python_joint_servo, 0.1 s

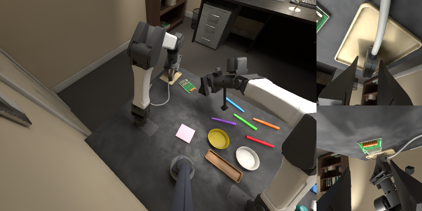R joints 47 30 84 20 69 -18, 397 124 90, 20 72 -66, -96 28 1, 75. L joints -11 15 109 34 94 12, 431 373 29, 35 14 -93, -40 92 -1, 40. Camera -107 44 631, 41 33 -85, 63 -77 0
right.servo_j([0.813, 0.524, 1.471, 0.357, 1.213, -0.321])
right.gripper.move(0.075)
left.servo_j([-0.187, 0.269, 1.898, 0.593, 1.643, 0.211])
left.gripper.move(0.040)

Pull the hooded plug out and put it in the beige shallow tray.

left.servo_j([-0.187, 0.269, 1.889, 0.611, 1.643, 0.211])
